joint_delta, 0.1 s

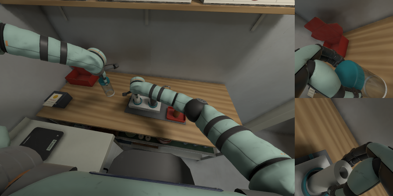R joints 67 1 -63 61 49 -79 81, 524 134 137, 0 -1 -100, 96 27 0, 42, tips 12 11 105, 18 67 106, 4 65 105. L joints 115 69 -124 116 88 -78 138, 485 301 283, 0 0 -100, -75 -66 0, 50, tips 13 -8 104, 17 -69 105, 4 -70 106. Torso joints 343. Base. Head 6 50. Camera 90 10 666, 61 7 -79, 10 -99 0

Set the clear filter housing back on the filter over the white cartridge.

R506525526568532428522523t501488500i500511500m500513500 L501500500500501499501485t503463490i499524495m502513498 B500500500
